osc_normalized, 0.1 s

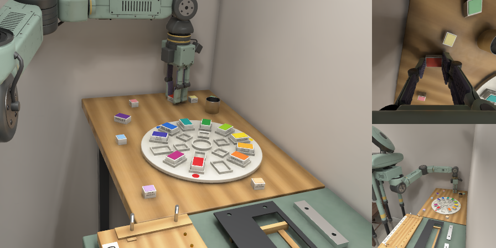R 701 367 26, 0 0 -100, 34 -94 0, 35. Camera 291 -616 438, 38 82 -43, 92 -38 8

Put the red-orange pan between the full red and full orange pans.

[-0.001, 0.000, 0.043, 0.000, 0.000, 0.000, 0.51]
